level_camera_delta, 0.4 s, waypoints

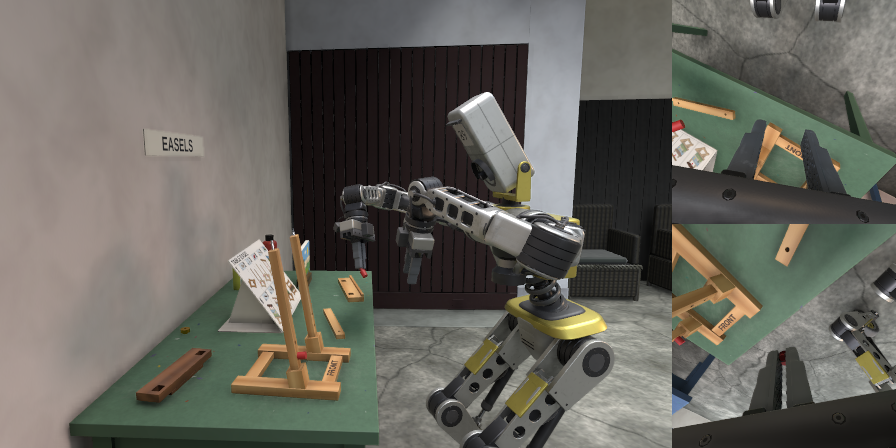R 65 296 1232, 5 91 -41, 60 29 74, 6. L 173 270 1030, -11 95 28, 5 29 -96, 38. Base. Camera 1198, 0 14 99, 100 1 0

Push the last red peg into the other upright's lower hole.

R458529456479501487494 L478506523528513520500 B500500500
